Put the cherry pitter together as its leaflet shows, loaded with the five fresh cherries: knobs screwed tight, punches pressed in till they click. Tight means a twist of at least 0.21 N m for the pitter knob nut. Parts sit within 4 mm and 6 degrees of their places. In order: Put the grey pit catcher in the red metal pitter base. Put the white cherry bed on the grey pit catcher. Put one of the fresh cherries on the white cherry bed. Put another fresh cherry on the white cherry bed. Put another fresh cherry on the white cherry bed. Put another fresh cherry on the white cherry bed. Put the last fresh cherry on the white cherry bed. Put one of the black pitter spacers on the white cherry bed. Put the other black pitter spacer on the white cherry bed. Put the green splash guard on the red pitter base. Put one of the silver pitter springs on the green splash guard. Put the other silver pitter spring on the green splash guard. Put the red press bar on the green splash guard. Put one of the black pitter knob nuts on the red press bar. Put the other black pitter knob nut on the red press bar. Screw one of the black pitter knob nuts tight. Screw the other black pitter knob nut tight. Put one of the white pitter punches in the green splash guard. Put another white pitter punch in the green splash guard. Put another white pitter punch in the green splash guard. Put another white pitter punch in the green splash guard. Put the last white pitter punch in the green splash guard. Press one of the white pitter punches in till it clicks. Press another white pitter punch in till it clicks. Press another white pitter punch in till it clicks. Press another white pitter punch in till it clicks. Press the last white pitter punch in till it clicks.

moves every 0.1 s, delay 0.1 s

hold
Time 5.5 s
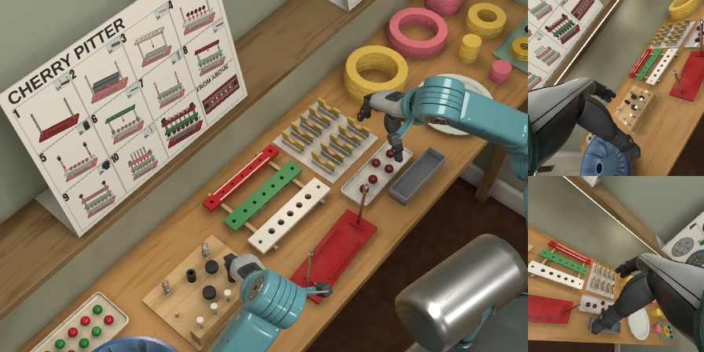C555 R561762462500600500452500588096t515488623i524605624m506606625e633755442 L499775384500600500548500412096t515512623i521394624m504394625e475778325

hold
Ri501500500
Ri502500500m501500500
Rm502500500
Rm502500500
hold
Ri501500500
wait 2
R500499500 L500499500
R501495499e498499501 L500496499e501496499
R501491498e497497502 L501491499e501492498
R501487498e496494501 L501487498e502488498
R500484499e496490498 L501484499e502485498
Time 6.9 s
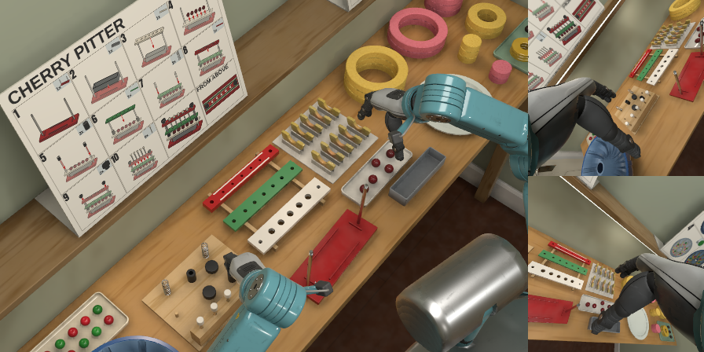C555 R561760462500600500452500588096t515488623i524605624m506606625e633754442 L499773384500600500548500412096t515512623i521394624m504394625e475776324

R500481499501500500500e496486496 L500481499e502482498
R500477499e496483494 L501478499501500500500e503479498
R501474499e495481492 L501474499e503478500
R500472499e494480490 L500473500e504476502
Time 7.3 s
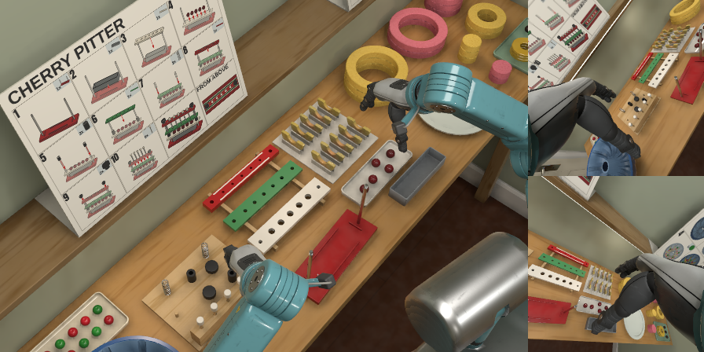C555 R562751461500600501452499588096t515488623i524605624m506606625e631748440 L500765383500600500548500412096t515512623i521394624m504394625e477768324

R500474500e495480491 L499475500e504477501
R500476500e496481492 L500476500e504477499
R500478500e497481493 L500477500500500501500e503478498
R500478500e498480493 L500478500e503479498
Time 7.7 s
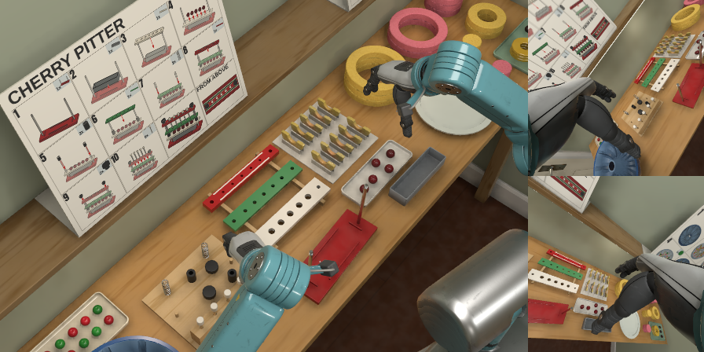C555 R562740461500600501452499588096t515488623i524605624m506606625e628740436 L500754383500600501548500412096t515512623i521394624m504394625e478758324

R500478500e499480493 L500479500e503479498
R500478500e498479492 L500478500e503479498
R499478501e497480491 L500477500e503479499
R500478501e498480492 L500478500e503479499
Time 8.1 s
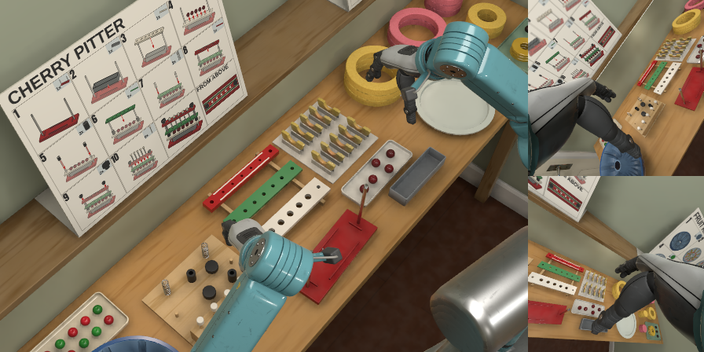C555 R562731461500600501452499588096t515488623i524605624m506606625e627731433 L500745383500600501548501412096t515512623i521394624m504394625e479749323

R500478500e498480492 L500478500e503479499
R500478500e498480492 L500479500e503480498
R499478500e497480491 L500478500e503479499
R499479500e497480492 L500479501e503479499
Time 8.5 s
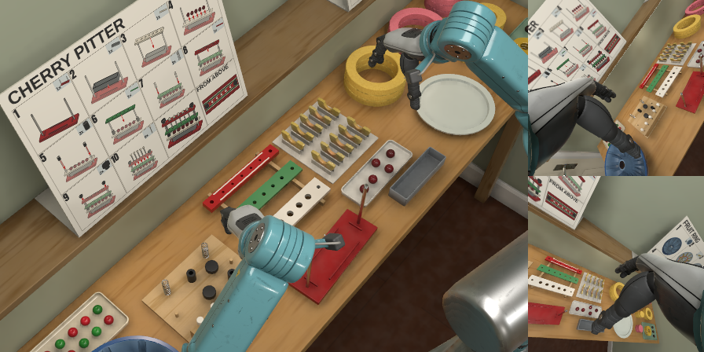C555 R562721461500600501452499588096t515488623i524605624m506606625e626722429 L500735383499600501548501412096t515512623i521394624m504394625e481740323

R500478500e497479491 L500478500e503479500
R500479501e497480492 L500479500e503480499
R500478501e496479491 L500478500e503479500
R499479500e497479492 L500479501e503479499
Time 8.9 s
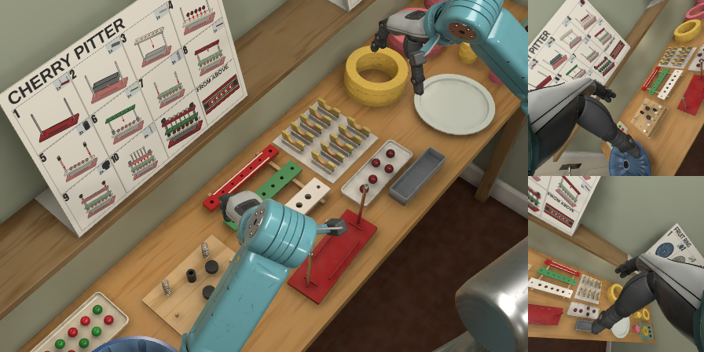C555 R562712461500600501452499588096t515488623i524605624m506606625e625714426 L500726383499600501548501412096t515512623i521394624m504394625e482731323

R500479500e498478492 L499479501e502479499
R500478500e496478491 L500478500e503479499
R500478501e495479490 L500478500e503479500
R499479501e495479490 L500479500e502479500
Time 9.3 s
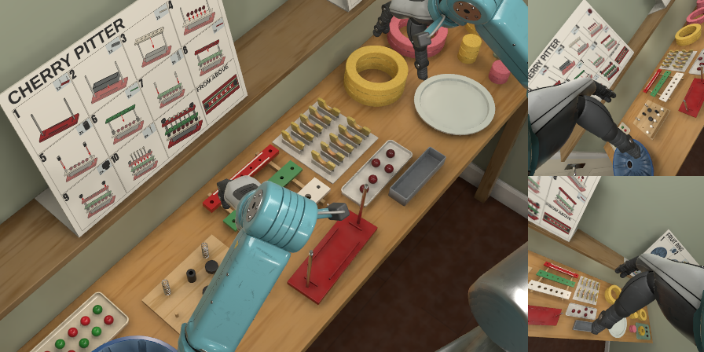C555 R562703461500600501452499588096t515488623i524605624m506606625e623705422 L500717383499600501548501412096t515512623i521394624m504394625e483723322

R499480501e496479491 L499480501e502480499
R500479501500500500500e495478489 L499479501e502479500
R500478500e494477487 L500478500e502479500
R499479500e495477488 L500479500e502479500
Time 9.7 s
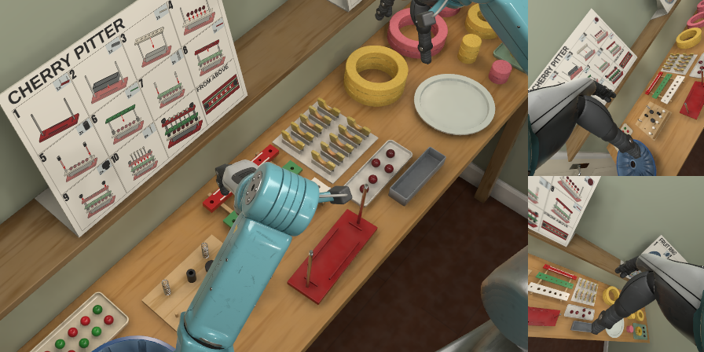C555 R561694462500600500452500588096t515488623i524605624m506606625e621695417 L499708384500600501548501412096t515512623i521394624m504394625e484714322

R499480500e495477487 L500480500500500499500e502479500
R500481501e493477484 L500480501e502480500
R500481501500500500500e492477482 L500481501e502481501
R500481501e496478489 L500482501e501481500
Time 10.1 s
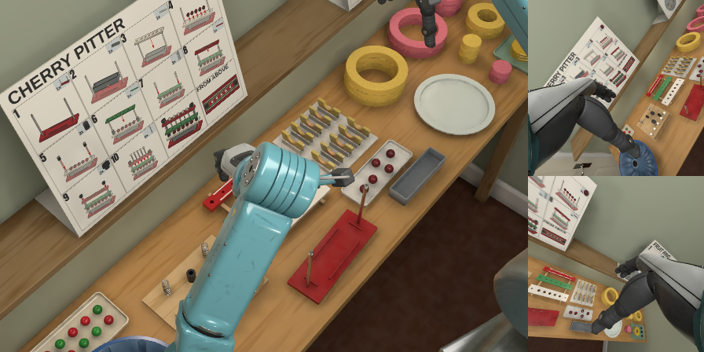C555 R561686462500600500452500588096t515488623i524605624m506606625e618686411 L500699384500600500548500412096t515512623i521394624m504394625e485705322

R499483501e503483505 L500484500e500481497
R499488501e504488508 L499488500e500485497
R500492502e500491500 L499492501e500490499
Re497493495 L499496501499500500500
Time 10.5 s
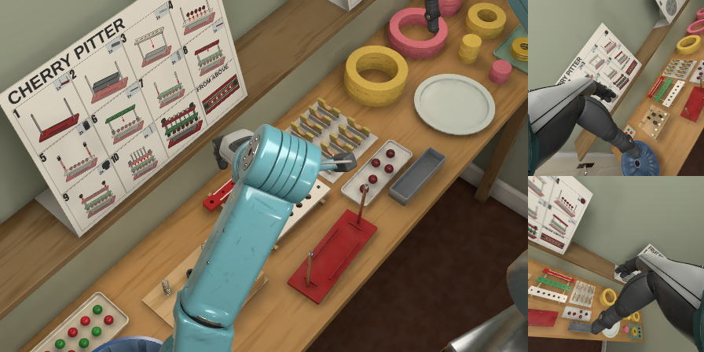C555 R561679462500600500452500588096t515488623i524605624m506606625e618678411 L499693384500600500548500412096t515512623i521394624m504394625e485698321

hold
L500499500
hold
hold
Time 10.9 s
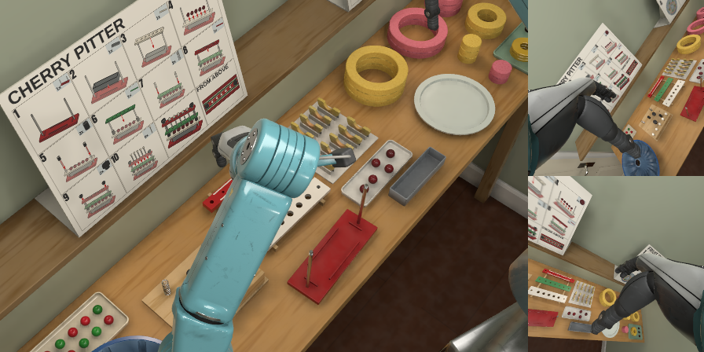C555 R561678462500600500452500588096t515488623i524605624m506606625e618677410 L499692384500600499548499412096t515512623i521394624m504394625e485697321

hold
hold
hold
hold
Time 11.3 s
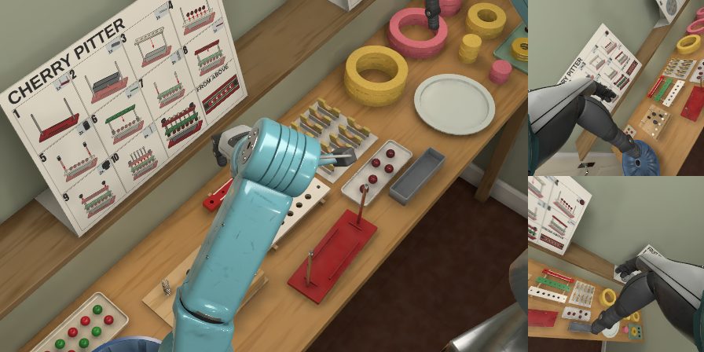C555 R561678462500600500452500588096t515488623i524605624m506606625e618677410 L499692384500600500548499412096t515512623i521394624m504394625e485697322

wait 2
R500500500
R499503503
R498508510500498500500
R496515517500496501500e500510513
R494522523500495501500e502516521
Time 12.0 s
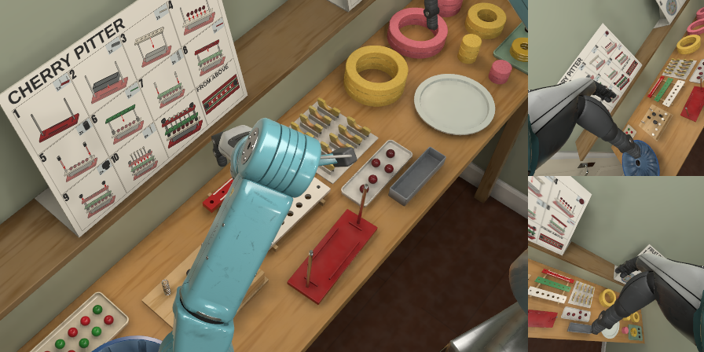C555 R561680464500600500451500587096t515488623i524605624m506606625e618678411 L499692384500600500548499412096t515512623i521394624m504394625e485697322

R494529530500495502500
R494536534500494502500
R495544537501493502500
R496552538501492502500
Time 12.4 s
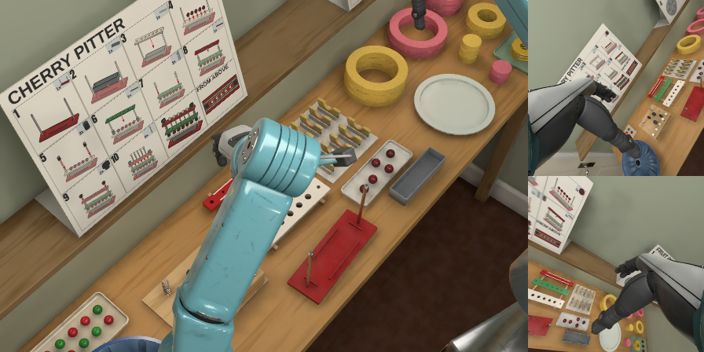C555 R558692476498600500445499583096t515488623i524605624m506606625e620686421 L499692384500600500548499412096t515512623i521394624m504394625e485697321

R498561539501492503500
R501568537501492503500
R504574532501491503500e524554530
R508579526502491502500
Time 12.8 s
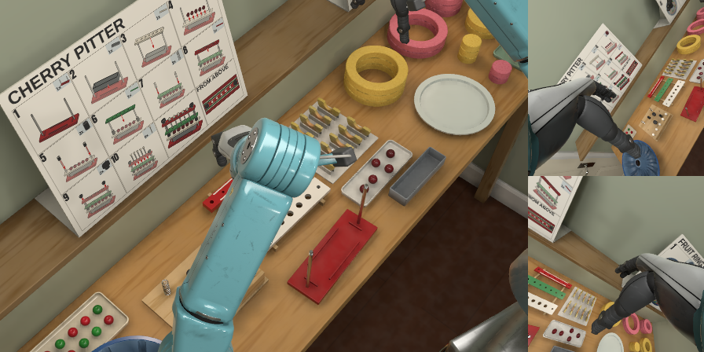C555 R557716492495600501435495576096t515488623i524605624m506606625e625706435 L499692384500600500548499412096t515512623i521394624m504394625e485697321

R512583519502491502500
R516585513501492502500
R521586509501494502500e537558507
R528588508e540554501
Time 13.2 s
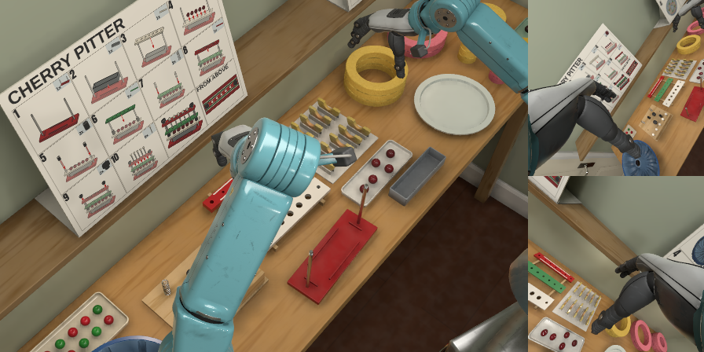C555 R562751500492600503426492567096t515488623i524605624m506606625e638731443 L499692384500600500548499412096t515512623i521394624m504394625e485697321

R534589507501501501500e540551496
R538587504501502500500e539546491
R539581499501502499500e538539488
R538573493501502499500e536533486
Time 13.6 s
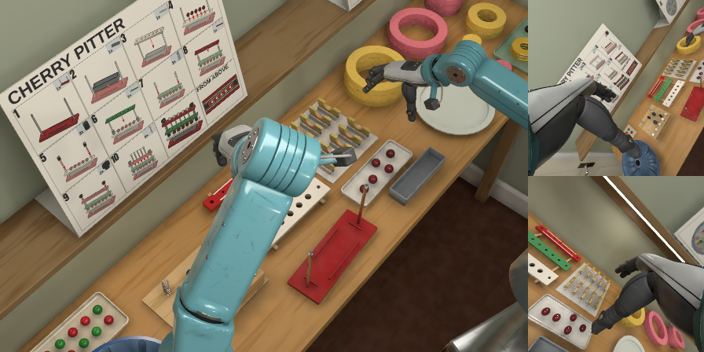C555 R575788503491599505426490566096t515488623i524605624m506606625e655752442 L499692384500600500548499412096t515512623i521394624m504394625e485697321

R536563488501501499500e533527486
R532553486500500499500e529521486
R527543487500500499500
R521533488500499499500
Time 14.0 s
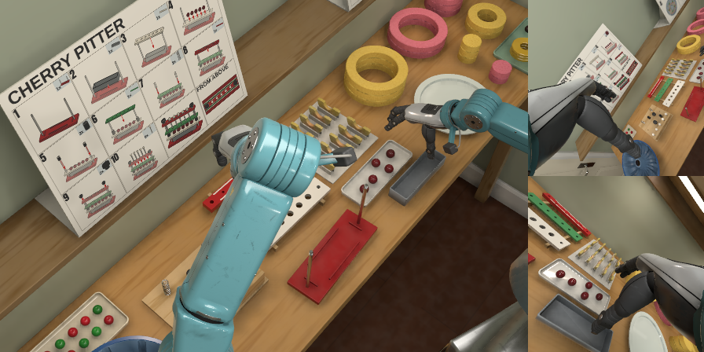C555 R590815499492600506427490567096t515488623i524605624m506606625e669764436 L499692384500600500548499412096t515512623i521394624m504394625e485697321

R516523490500499499500
R510514493
R504506497
hold
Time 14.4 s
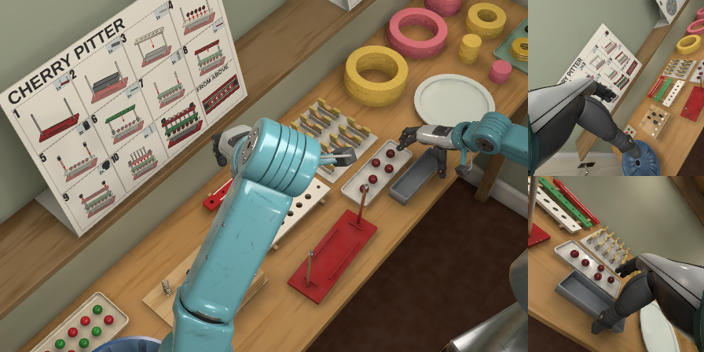C555 R597826495493600506426491567096t515488623i524605624m506606625e675768432 L499692384500600500548499412096t515512623i521394624m504394625e485697321

hold
R500505500t500504501i500492501m500496500
R500511500t500509501i500487501m500490500
R500513500t500511501i500486501m500488500
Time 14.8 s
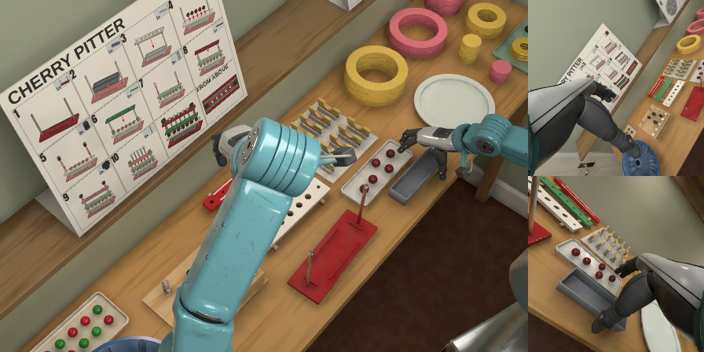C555 R598828494493600506426491567096t515490624i524601625m506604625e675768432 L499692384500600500548499412096t515512623i521394624m504394625e485697321

R499509500t500513500i500489500m500488500
R499505500t500511500i500496500m500489500
R500502500t500505500i500496500m500495500
Rt500504500m500495500
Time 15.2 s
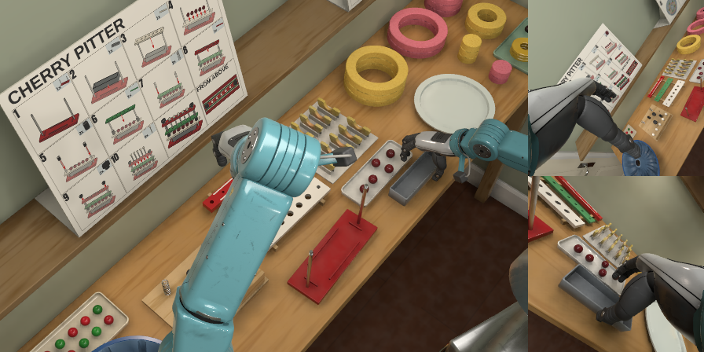C555 R597831495493600506426491567069t515505624i524588626m506589625e673770431 L499692384500600500548499412096t515512623i521394624m504394625e485697321

Rt500507500i500497500m500498500
Rt500502500i500499500
Rt500506500i500497500m500497500
Rt500498500i500501500m500499500
Ri500501500
hold
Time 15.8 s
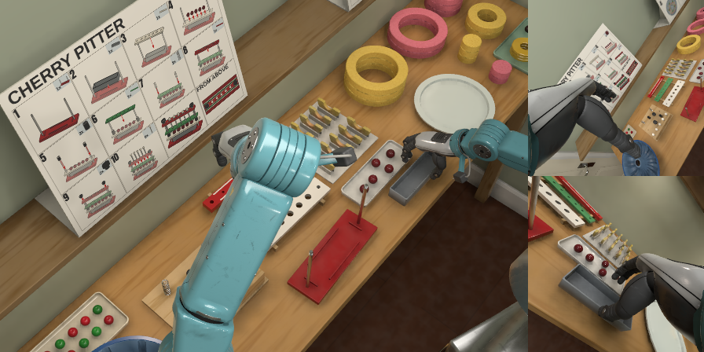C555 R597831495493600506426491567062t515509624i524586626m506586625e673770431 L499692384500600500548499412096t515512623i521394624m504394625e485697321

R500504500
R500510500
R500514500
R500514500
R499513499
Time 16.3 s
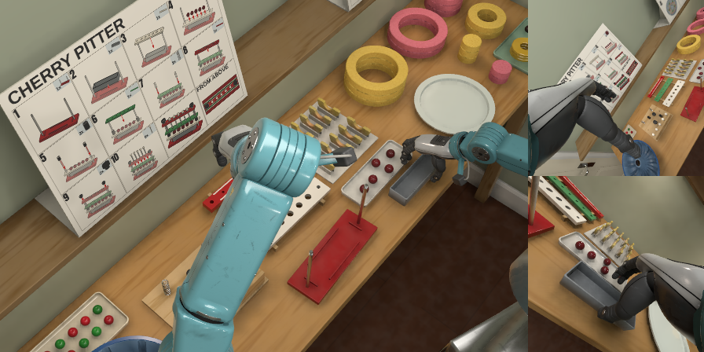C555 R598834495493600506426491567063t515508624i524586626m506586625e672771431 L499692384500600500548499412096t515512623i521394624m504394625e485697321

R499512499
R500509500
hold
hold
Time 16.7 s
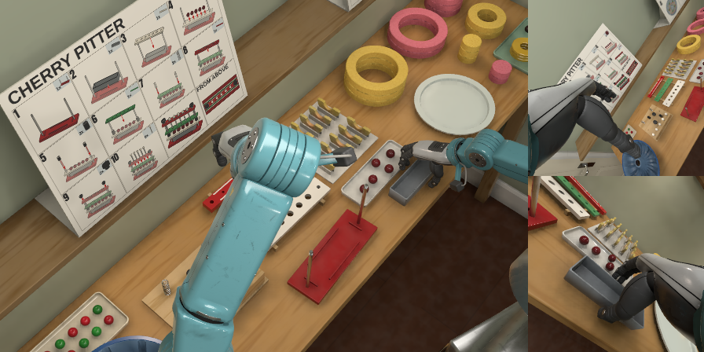C555 R597839494493600506426491567063t515508624i524586626m506586625e670772430 L499692384500600500548499412096t515512623i521394624m504394625e485697321

hold
Rt500505500i500496500m500495500
hold
Rt500505500i500496500m500495500
Rt500504500i500495500m500495500
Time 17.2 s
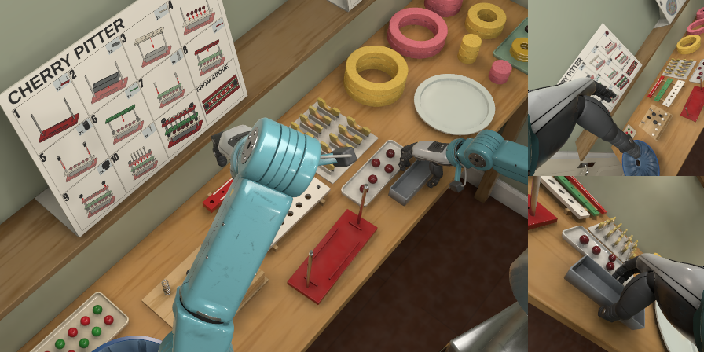C555 R597839494493600506426491567057t515511624i524584626m506582625e670773430 L499692384500600500548499412096t515512623i521394624m504394625e485697321

Rt500504500i500495500m500495500
Rt500504500i500495500m500495500
Rt500504500i500495500m500495500
Rt500499500i500494500m501500500
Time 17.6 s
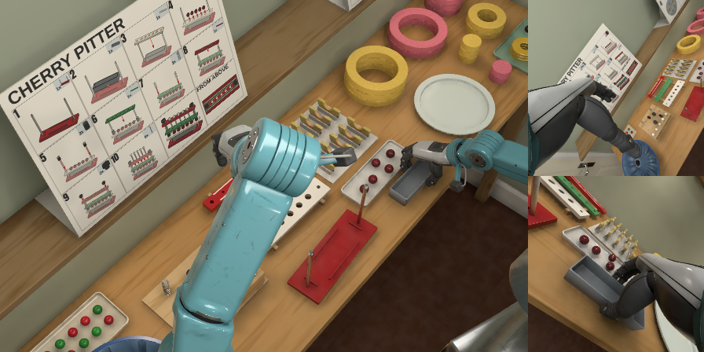C555 R597839494493600506426491567049t515514624i524578626m506578626e670773430 L499692384500600500548499412096t515512623i521394624m504394625e485697321

Rt500501500i500499500m500499500
Rt500509499i500497499m500496499
Rt501518498i499494499m500492498
Rt501522496i499491498m500490497
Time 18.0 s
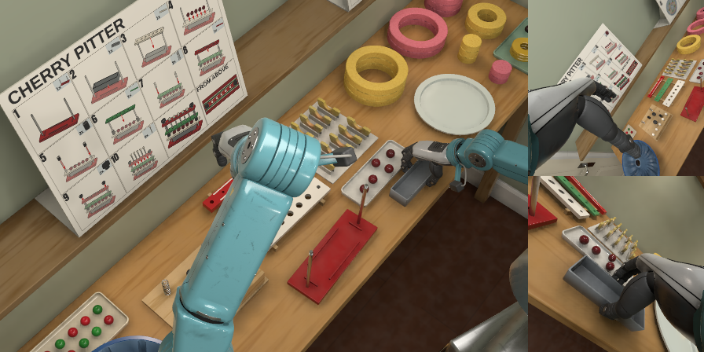C555 R597839494493600506426491567048t515514624i524576626m506576626e670773430 L499692384500600500548499412096t515512623i521394624m504394625e485697321

R500495500
R500485500t501521496i499489498m500489497
R498478495
R494477486500499500500
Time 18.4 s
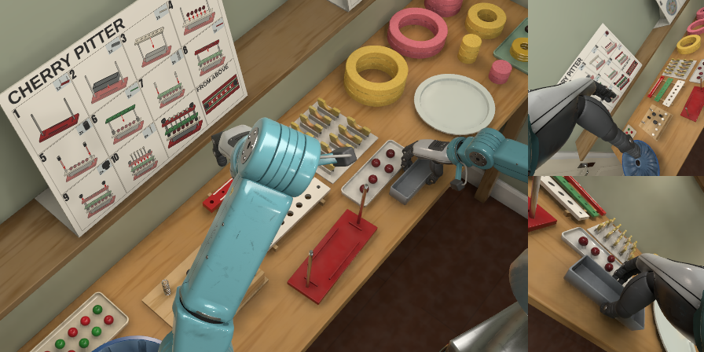C555 R597837494493600506426491567045t515516624i524576625m507576625e671772430 L499692384500600500548499412096t515512623i521394624m504394625e485697321

R489479474
R485480463500499500500
R482481456e510503495
R482483453499498500500
